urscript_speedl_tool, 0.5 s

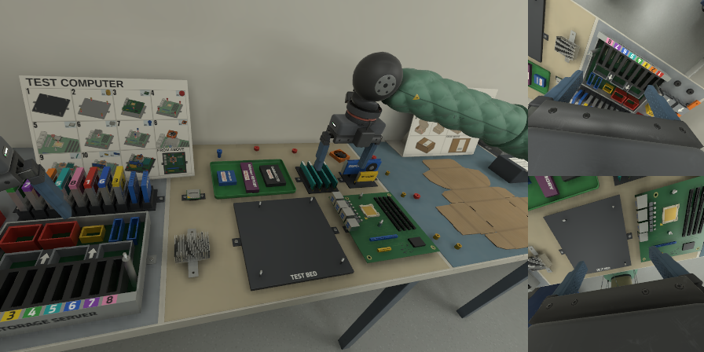R 237 347 496, 0 100 0, 97 0 24, 110. L -298 318 221, 15 98 9, -86 17 -49, 110. Base. Camera 1380, 9 64 77, 99 -14 0

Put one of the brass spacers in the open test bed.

speedl(in_tool([0.000, 0.000, 0.000, 0.00, 0.00, 0.00]), a=5) # right
rq_move(0) # right
speedl(in_tool([-0.009, -0.008, 0.051, 0.08, 0.04, -0.02]), a=5) # left
rq_move(0) # left
set_base([0.000, 0.000, 0.000])
